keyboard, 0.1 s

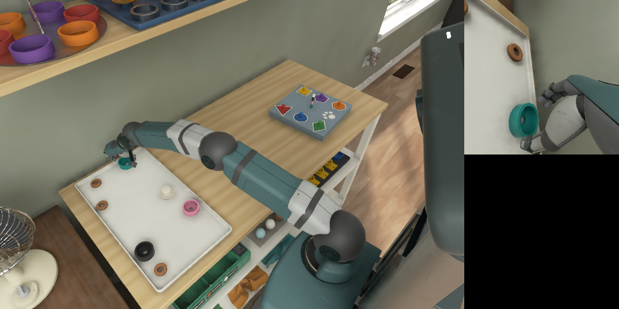R -427 854 811, 4 92 38, -99 0 12, 62, tips 15 9 125, 24 87 125, 7 87 125. Base. Camera 898, -1 72 69, 100 2 0

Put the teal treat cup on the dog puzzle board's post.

> f4 w1 x7 thumb 1 5 -1 index 0 -2 0 middle 0 -2 -1
